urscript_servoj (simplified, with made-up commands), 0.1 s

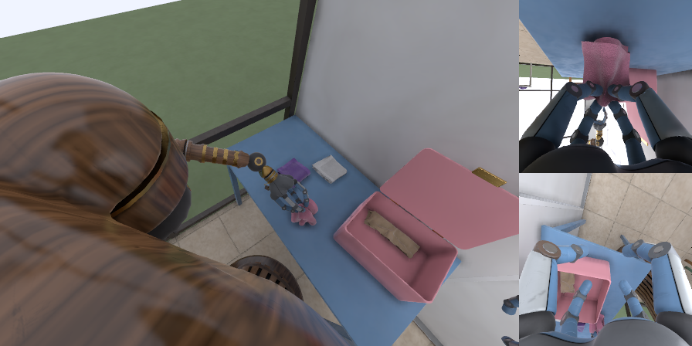R joints 102 103 -110 125 -91 67 66, 397 -580 1069, 0 0 -100, -71 71 0, 90, tips 0 -55 179, 54 0 179, 0 54 179, -54 0 179. L joints 77 61 -127 115 106 -36 -119, 450 66 907, 0 -86 -52, 70 37 -61, 20, tips 0 19 179, 20 0 179, -1 -21 178, -20 -1 179. Torso joints 460. Base. Head 35 58. Camera 90 38 1686, 43 31 -85, 57 -82 0
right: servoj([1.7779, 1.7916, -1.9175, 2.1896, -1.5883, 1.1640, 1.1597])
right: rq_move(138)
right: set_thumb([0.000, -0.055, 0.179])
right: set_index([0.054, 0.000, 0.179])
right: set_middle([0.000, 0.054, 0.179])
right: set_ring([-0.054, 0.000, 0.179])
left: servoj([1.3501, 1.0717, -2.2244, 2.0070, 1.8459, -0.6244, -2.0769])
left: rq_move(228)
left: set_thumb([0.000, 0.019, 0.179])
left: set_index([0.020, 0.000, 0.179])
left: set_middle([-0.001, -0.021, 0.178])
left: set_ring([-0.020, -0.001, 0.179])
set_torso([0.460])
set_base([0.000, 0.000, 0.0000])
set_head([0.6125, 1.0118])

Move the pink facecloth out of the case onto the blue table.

right: set_index([0.055, 0.000, 0.179])
right: set_middle([0.000, 0.055, 0.179])
right: set_ring([-0.055, 0.000, 0.179])
left: servoj([1.3562, 1.0881, -2.2285, 1.9980, 1.8345, -0.6354, -2.0734])
left: rq_move(233)
left: set_thumb([0.000, 0.017, 0.178])
left: set_index([0.016, 0.000, 0.177])
left: set_middle([0.000, -0.020, 0.177])
left: set_ring([-0.017, 0.000, 0.177])
set_base([0.000, 0.000, 0.0001])
set_head([0.6107, 1.0119])
